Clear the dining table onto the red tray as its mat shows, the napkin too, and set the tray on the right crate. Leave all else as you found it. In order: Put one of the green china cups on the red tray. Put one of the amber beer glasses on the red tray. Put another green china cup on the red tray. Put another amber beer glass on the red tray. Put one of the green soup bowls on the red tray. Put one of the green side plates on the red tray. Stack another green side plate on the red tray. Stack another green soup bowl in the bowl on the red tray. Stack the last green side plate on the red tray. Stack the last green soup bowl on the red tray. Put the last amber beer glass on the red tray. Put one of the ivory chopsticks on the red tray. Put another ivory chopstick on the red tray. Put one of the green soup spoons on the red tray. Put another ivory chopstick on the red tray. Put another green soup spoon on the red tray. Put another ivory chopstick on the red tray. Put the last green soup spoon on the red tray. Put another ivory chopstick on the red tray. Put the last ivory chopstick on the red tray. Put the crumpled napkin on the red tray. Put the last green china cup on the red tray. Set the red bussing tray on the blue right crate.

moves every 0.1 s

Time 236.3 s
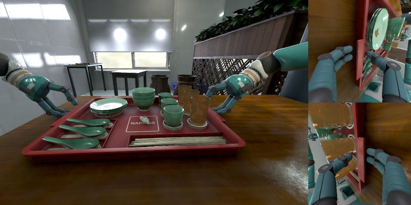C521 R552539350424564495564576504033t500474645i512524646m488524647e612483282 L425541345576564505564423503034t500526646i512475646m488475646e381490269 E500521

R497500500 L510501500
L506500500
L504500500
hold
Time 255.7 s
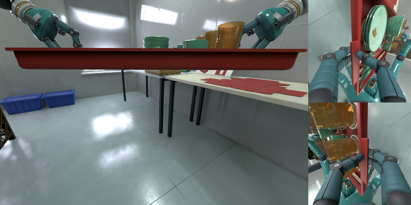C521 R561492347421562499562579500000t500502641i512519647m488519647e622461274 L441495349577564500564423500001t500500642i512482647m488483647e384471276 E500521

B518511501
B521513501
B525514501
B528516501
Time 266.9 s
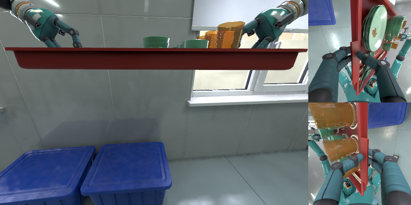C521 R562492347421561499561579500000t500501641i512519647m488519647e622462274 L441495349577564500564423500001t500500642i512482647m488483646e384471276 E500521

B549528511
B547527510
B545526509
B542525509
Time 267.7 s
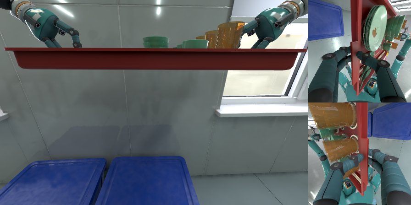C521 R562493347421561498561579500000t500501641i512519647m488519647e622461274 L441495349577564500564423500001t500500642i512482647m488483646e384471276 E500521

B529517506
B527515506
B524514505
B521512504
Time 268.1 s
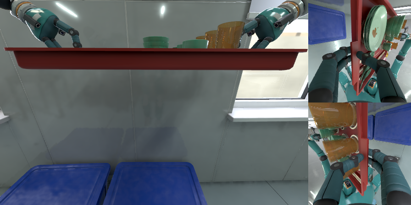C521 R562493347421561499561579500000t500501641i512519647m488519647e622462274 L441495349577564500564423500001t500500642i512482647m488483646e384471276 E500521

B518510504
B516509504
B513507503
Rm500468482 B509505502
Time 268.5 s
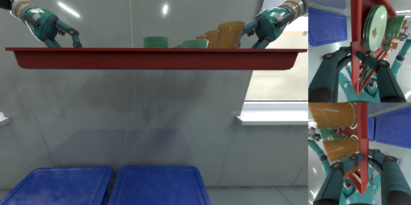C521 R562493347421561499561579500000t500501641i512519647m488519647e622462274 L441495349577564500564423500001t500500642i512482647m488483646e384471276 E500521

B506503501
hold
hold
hold
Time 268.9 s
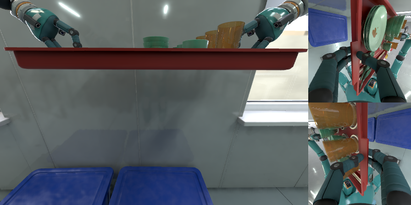C521 R562493347421561499561579500000t500501641i512519647m488519647e622462274 L441495349577564500564423500001t500500642i512482647m488483646e384471276 E500521

hold
hold
R501496499500500500500
R501498499 L499498499
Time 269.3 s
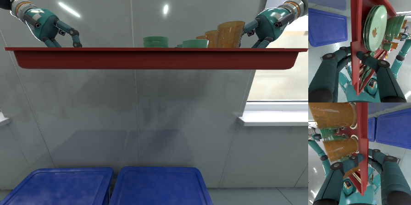C521 R562492347420560498560580500000t500501641i512519647m488518647e622462274 L441495349577564500564423500001t500500642i512482647m488483646e384471276 E500521

R501502499e500506501 L499502499e500505501
R500506499e501513501 L499506499e499511501
R500510498e502518501 L499510498e499514502
R501510499500500499500e502520501 L499511498500500502500e498515501
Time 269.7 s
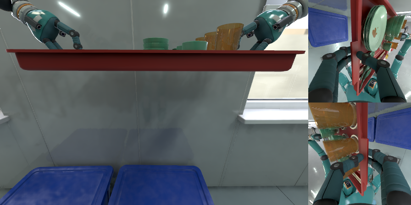C521 R562493348420560498560580500000t500501641i512518647m488518647e623464275 L441496349577564500564423500001t500500642i512483647m488483646e383473277 E500521

R501513499e502522502 L500514498e498518502
R501517498e502524502 L500517499e498522502
R500517499500500499500e502524501 L499517499e498521501
R500518499e502523501 L499519499e497520500
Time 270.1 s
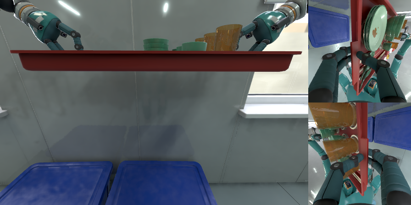C521 R562494349420560498561580499000t500501641i512519647m488518647e623466277 L441497350576564500564424501001t500500642i512482647m488483646e383474279 E500521

R500519498e502524501 L499520499e497521501
R501517499e502524501 L499518499e498522501
R501517499e502523501 L500517499e498521501
R501516499e502522501 L500517499e498520501
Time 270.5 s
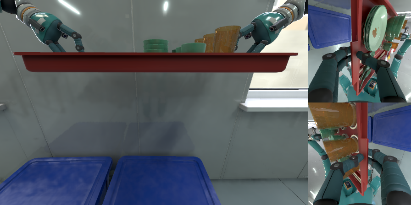C521 R562494350420561498561580499000t500501641i512518647m488518647e624468278 L441497351576564500564424501001t500500642i512482647m488483647e382474280 E500521

R500518499e502523501 L499518499e498521501
R500518499e502523501 L499518499e498521501
R500518499e502523501 L499518498e498521501
R501518499e502522501 L499518499e498520501
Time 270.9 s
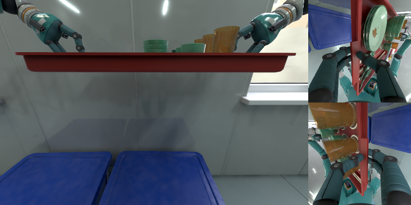C521 R562494350420560498560580499000t500501641i512518647m488518647e625469279 L441497352576564500564424500001t500501642i512483647m488483647e381476281 E500521

R501519499e502522501 L499519499e498520501
R501518499e502521501 L500518499e497520501
R501517499e502521501 L499518499e497520501
R500516499e502521502 L499517499e497520501
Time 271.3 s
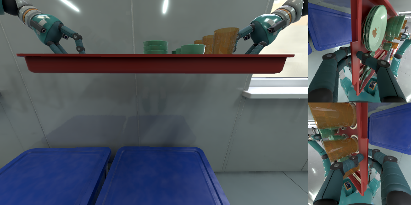C521 R562495351420561498561580499000t500501642i512518647m488518647e626471280 L441498352576564500564424500001t500501642i512482647m488483646e380476282 E500521

R500518499e502522502 L499519499500500501500e497521501
R501518499e502522502 L500518499e497521502
R501519499e502523502 L500519499e497521502
R501517499e502522502 L499518499e497521502
